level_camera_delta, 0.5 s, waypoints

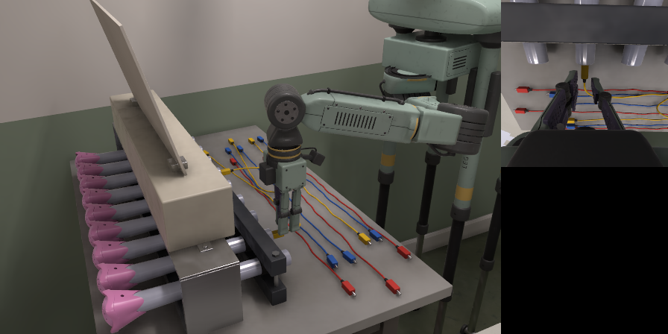R 49 522 792, 0 100 0, -40 0 92, 23. Base. Camera 600, -2 45 89, 100 4 0

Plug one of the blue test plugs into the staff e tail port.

R530475500500465500500 B499500500
